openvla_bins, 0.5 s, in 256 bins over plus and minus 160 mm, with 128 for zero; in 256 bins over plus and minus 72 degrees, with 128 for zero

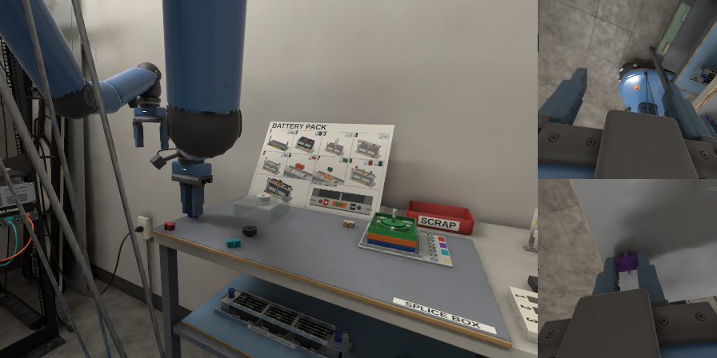R -196 78 716, -3 98 20, 86 13 -50, 26. L -393 -116 937, -3 98 20, 94 9 -32, 94. Base. Camera 261, 3 -98 -20

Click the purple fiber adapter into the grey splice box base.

183 88 107 127 127 128 43 128 128 128 128 128 128 255 128 128 128
